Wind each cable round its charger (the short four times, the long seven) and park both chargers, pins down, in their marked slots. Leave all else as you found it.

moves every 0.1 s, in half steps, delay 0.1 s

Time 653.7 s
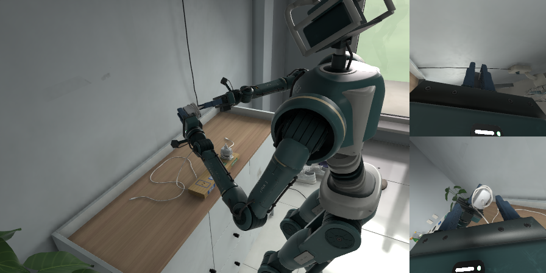C530 R487623529410499456458535584078e606623581 L466627525458471586513404474013e522664413

R500500500603500552500
R500498500603500552500
R500498498603500552500e503526488
R500500498603500552500e503530486
R500500500603502550500e503520490
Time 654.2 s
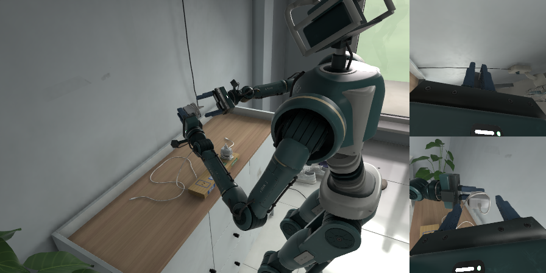C530 R487623529410499456467433566078e607627579 L466627525458471586513404474013e522664413

R500500502605506548500
R500500500605508546500
R500500500607508546500
R500500500607504546500
R500500502607500546500
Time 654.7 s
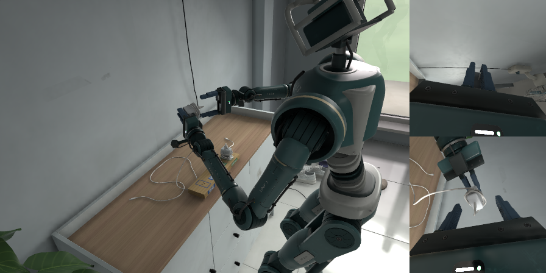C530 R487623529408501461513407467078e607632576 L466627525458471586513404474013e522664413

R500500502605496546500
R500500500605492548484
R500500500605492550500
R500500500601492548500
R502502498580496540500
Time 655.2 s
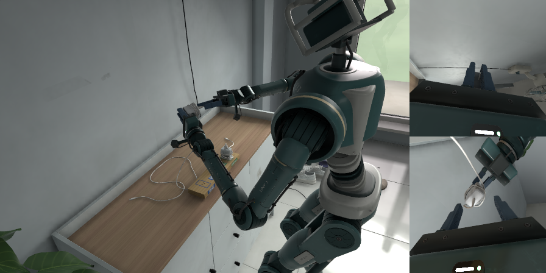C530 R487623529409500458541479411068e606624580 L466627525458471586513404474013e522664413

R500500500558500529500
R500500500531500514500
hold
R500500500
hold
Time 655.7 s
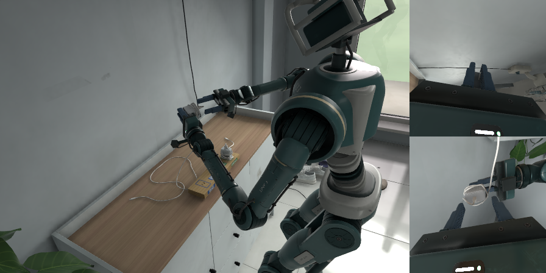C530 R487623529410500457541530414062e606622581 L466627525458471586513404474013e522664413

hold
hold
R500500500500500500493 L504494500500506500500
L508490502500510500500
L514490503500510500500
L518490505500508500500
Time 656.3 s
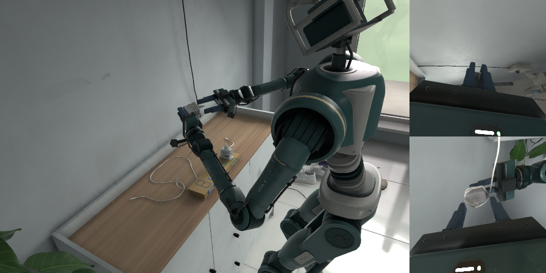C530 R487623529410500457541530414055e606622581 L466626525461471587512404473013e519662411

L514494505
L508498504500502500500
L506500504
hold
hold
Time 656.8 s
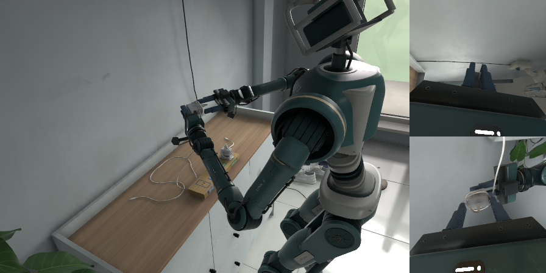C530 R487623529410500457541529414055e606622581 L470624526464471589511404473013e518661411

L500500500
hold
L502500500
L506500502
L508500504
L510500505
L510500505
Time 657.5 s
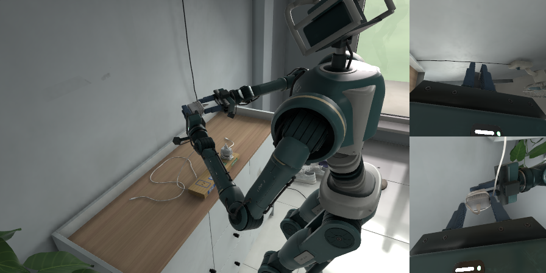C530 R487623529410500457541529414055e606622581 L471625526464471589511404473013e519662411

R500500500500500500497 L510500505
R500500500500500500496 L510500505
R500500498500500500509 L510498505
L510498505
hold
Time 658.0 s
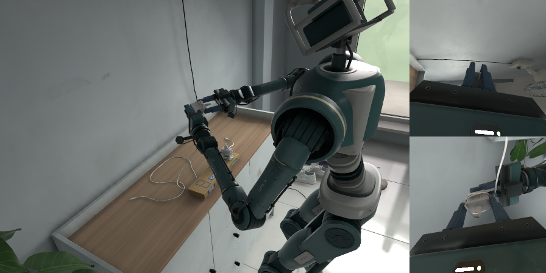C530 R487623529410500457541529414054e606622581 L474625528464471589511404473013e521663413

L504500502
R500500498500500500490 L502500502
R500500498500500500490
R498500498500498500490
hold
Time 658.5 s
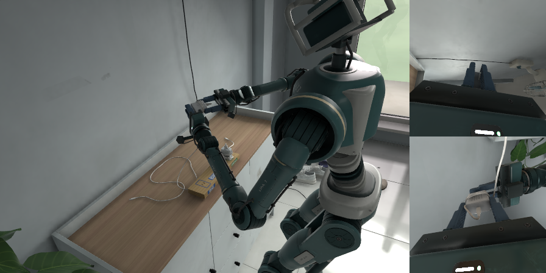C530 R487623529410500457541529414053e606622581 L474625528464471589511404473013e521663413

R500500498
R500500498500500500500
hold
hold
L502500502502500500513
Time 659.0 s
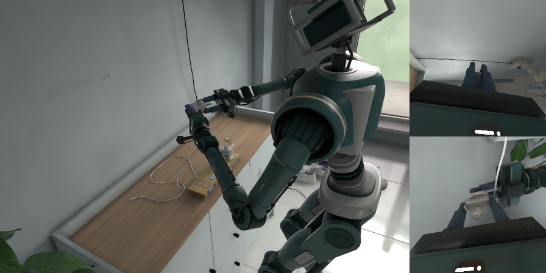C530 R487623529410500457541530414053e606622581 L474625528464471589511404473013e521663413

hold
L500500500
hold
L503504488500500500533
L514512467
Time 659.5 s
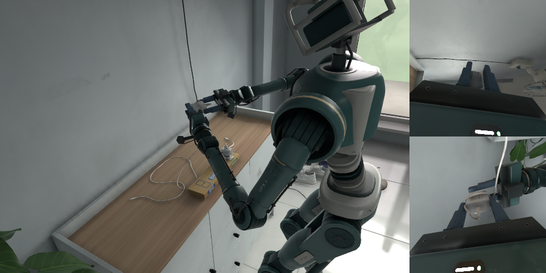C530 R487623529410500457541529414052e606622581 L474625528464470589511405472031e522664413

L527522440496500506500
L538530420489498517500
L542536426478492535500
L538532460463486562500
L533530488451482583500
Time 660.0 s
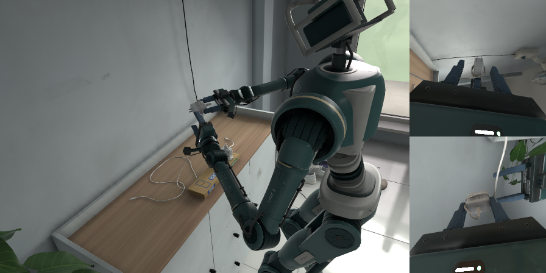C530 R487623529410500457541530414052e606622581 L482632511466475591530406485059e528664395

L528530500447480587500e489488477
L524528501447480587500e489490483
L524528501445480587500
L522526501449480583500
L518524501454484575500
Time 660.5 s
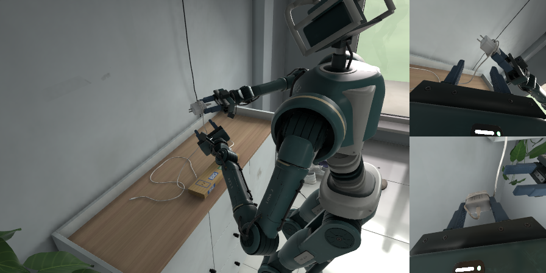C530 R487623529410500457541529414052e606622581 L490641510462494592589471535059e524660387

L514518501463488560500
L510514499473490546500
L508508500484494527500
L504502500493498512500
hold
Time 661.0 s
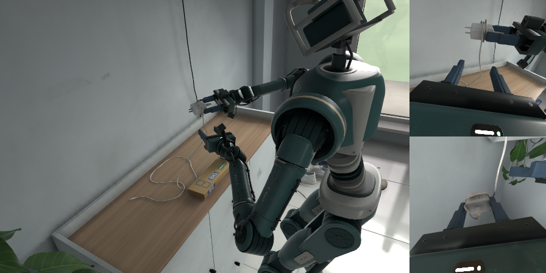C530 R487623529410500457541529414052e606622581 L493643510456500590589513543059e521658387

hold
L495502516491500517487
L486500537482498535500
L473498560480498539500
L466500576482500535500e456492575
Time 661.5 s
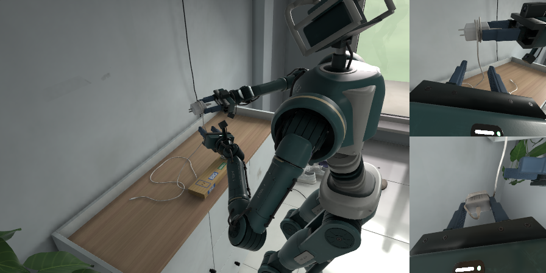C530 R487623529410500457541530414052e606622581 L490643515456500590585532542046e517657390

L464500576489500523500e468494576
L468500568e478494567
L475500552e485496551
L484500535500502498462e492496535
L489500517500500500500e495496516
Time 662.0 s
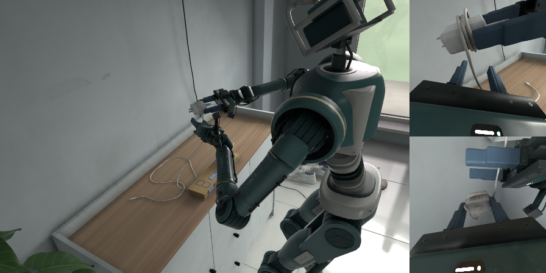C530 R487623529410500457541529414052e606622581 L482644533456500590579547539046e509656408

L492500500498500502500e494496502
L494502496498500504500e494496494
R500498500496500498500 L494498496498500504500e496496496
R500498500473498487500 L496500498e498496498
R500500500448498475500
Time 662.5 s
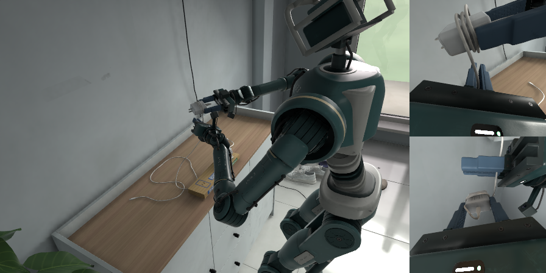C530 R487623529410500456543521412052e606621581 L480643534456500590578549538007e507654410

R500500500424498464500 L500502502498500502497
R500498500405500455500 L498502502498500504500
R500498500399500452500 L498500502
R500494500397500452500 L498502502498500502505
R500494500397500452500 L498504504498500502500
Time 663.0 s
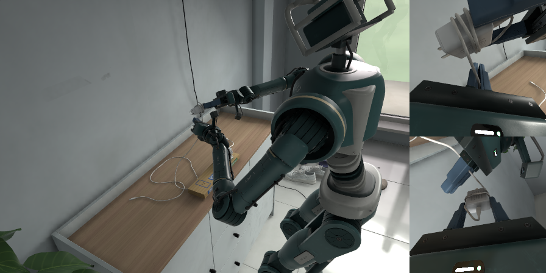C530 R487624529410500456536442427052e606621581 L480643534456500590577551537003e507654410

R500496500397500450500 L496504504500500504500
R500498500399500450500 L500502502500500502500
R500500500397500450500
R502502498399500450500e492470508
R500500500405500453500e494472508
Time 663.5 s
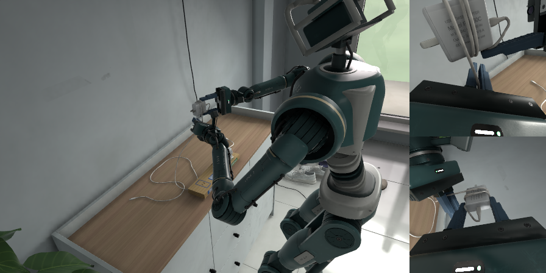C530 R487623529410500456495401512052e605619582 L479643535456500590577553537006e506653411

R500498500426502462500e496482504 L498500500
R500500500446506473500
R500502500459508478500e492462508
R500502502463508480500
R500502502461506478500
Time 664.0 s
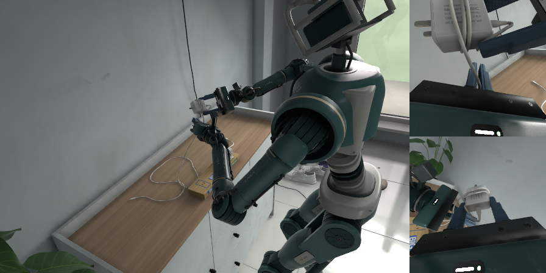C530 R487623529408501460471429565052e603611584 L479644535456500590576553537006e506654411

R500500500440504471500
R500498500414504463500
R500500498397502458500
R500498498397500458500
R500498500397496458500
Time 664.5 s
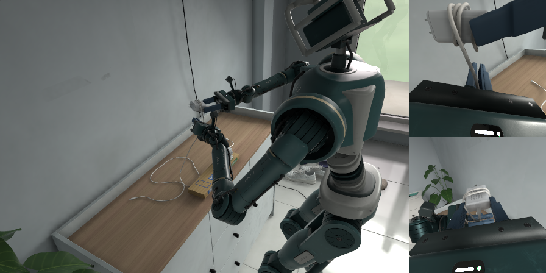C530 R487623529408502461461511592052e605615583 L479643535456500590577553537006e506654411

R500498500395492458500
R500498500395494456500
R500498498397496454500
R500498498399498452500 L500500498
R500498500399500450500
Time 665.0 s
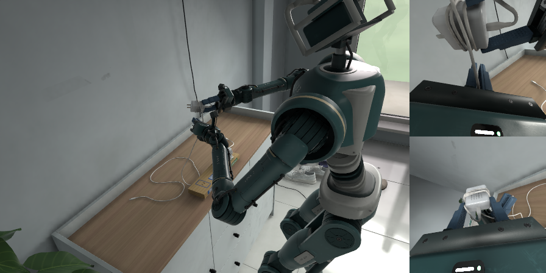C530 R487623529410499456479588542052e606622581 L479643535456500590577553537006e506653411

R502498500399500450500 L500500500502500498500
R500500502399500450500 L500500500504500496500
R500500502399500450500 L500500500504500494500
R500498500401500450500 L500500500504500494500
R500500500399500450500 L500498500504500494500
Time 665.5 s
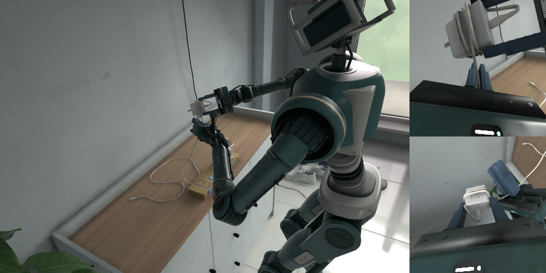C530 R487623529410499456524584451052e606622581 L479644535456500590578549538006e507654411

R500500500399500450500 L500500500502500494500
R500500500399500450500 L500500500502500496500
R500500500399500452500 L500500500502500498500
R500500500399500452500
R500500500399498450500
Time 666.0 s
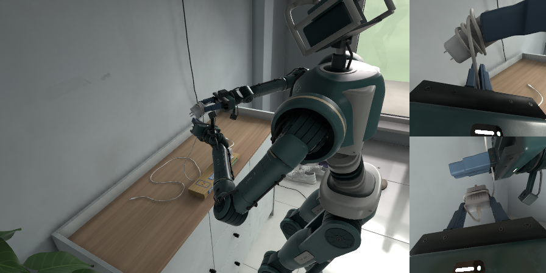C530 R487623529410499456543482412052e606622581 L479644535456500590580545539006e508655411

R500500500399498450500
R500498500399500450500
R502500498401500450500 L500500498
R502500498401500450500 L498500498
R500498500399500450500 L496500498
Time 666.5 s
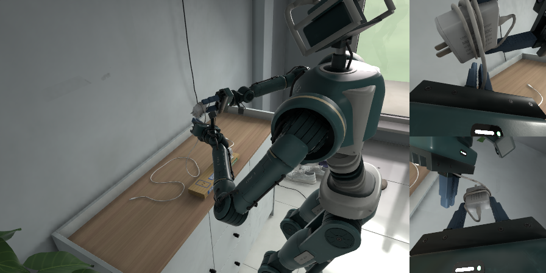C530 R487623529410500456519409463052e605619582 L479644535456500590580545539006e508655411

R500498500399500450500e490466509 L496500498
R500500502397502450500 L494500498
R500500502399504450500 L494498496
R500500500399506450500e500500500
R500498498401506452500 L498500498
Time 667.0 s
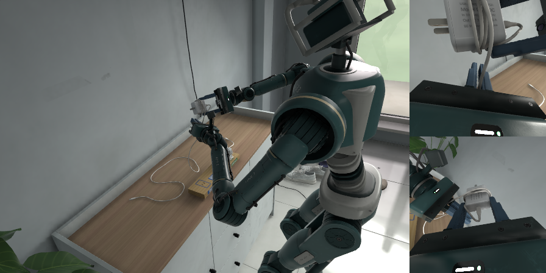C530 R487623529410500457474420554052e605616583 L478643534456500590580545539006e507654410

R500500500418502461500 L498500498
R500500500440496473500 L498500500500500500524
R500498500465496486500
hold
hold
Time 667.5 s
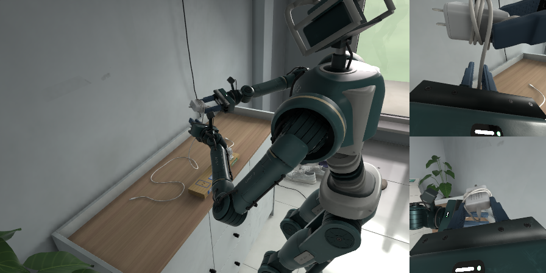C530 R487623529410500457459471586052e606621582 L477644534456500590580545539022e507654410

hold
R500500500
L502500498500500500514
L509498479503500490500
L519498455511500477500
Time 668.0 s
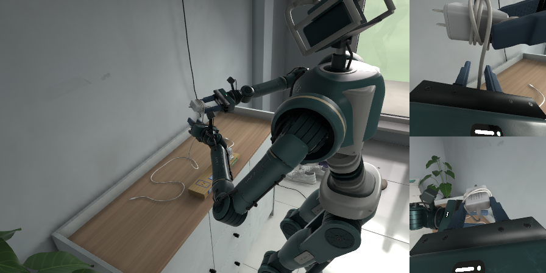C530 R487623529410500457459471586052e606621582 L478643533456500590581544539037e507654410

L532496428518500465500
L543494407523502455500
L539490412533504442500
L528484428542508428500e570522436
L512480457549512419500
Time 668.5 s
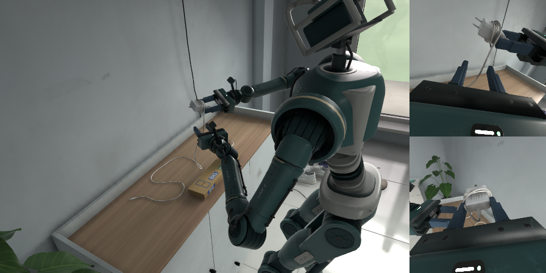C530 R487623529410500457459471586052e606621581 L487641511458498591590488541044e521659389

L495476484555516419500
L486474499559516418500
L484474501557516419500
L484476499557516417500
L482476497555516419500
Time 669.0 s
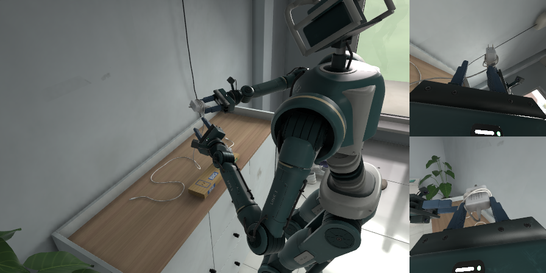C530 R487623529410500457459471586052e606621581 L485635510463481591559419507044e530664391

L478476509548512431500
L475476525537510446500
L478478533522506469500
L480484533
L489494523
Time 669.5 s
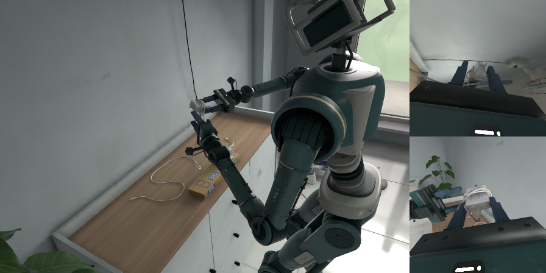C530 R487623529410500457459471586052e606621582 L479628516458470586512405473044e534668405

L496498508
hold
hold
L500490506493494512483
L499480514487490527500
L497468522482488537500
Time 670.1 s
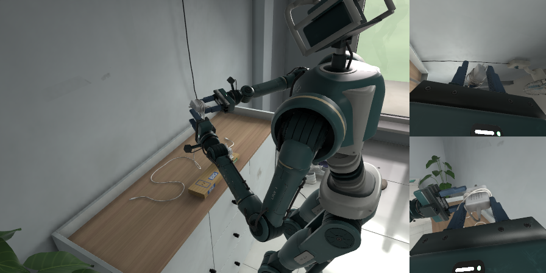C530 R487623529410500457459471586052e606621581 L478628518458471586516404476038e533668407

L494464528478486541500
L490468531484488531500
L488480531493494516500
L489488527498498506500
L493492518500500500473
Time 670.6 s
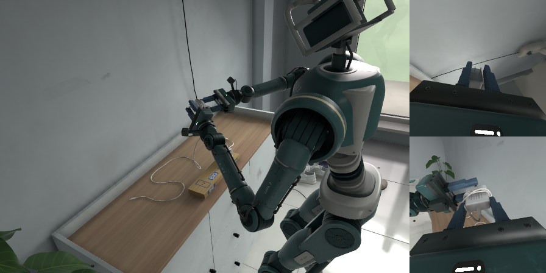C530 R487623529410500457459471586052e606621581 L476620525458470586545411491027e527666414

hold
L498500502500500500500
hold
hold
hold
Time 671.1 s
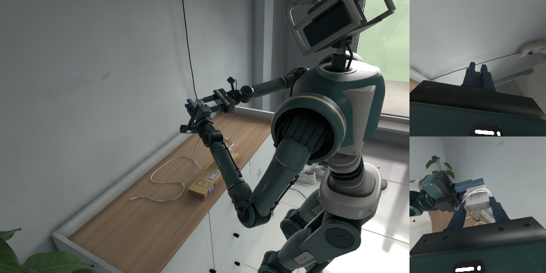C530 R487623529410500457459471586052e606621581 L475619528458470586545411491014e526665417

R500500500500500500514
hold
R500500500
hold
R500500500500500500512
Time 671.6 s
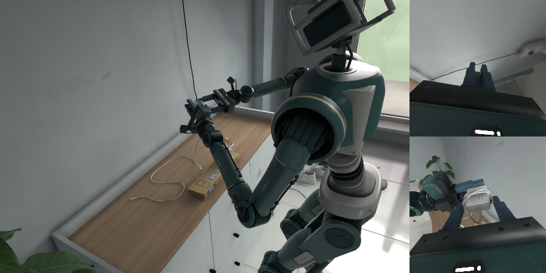C530 R487623529410500457459471586066e606621581 L475619528458470586545411492014e526665417

hold
hold
hold
R500500500506500504500
R500500500521500511500
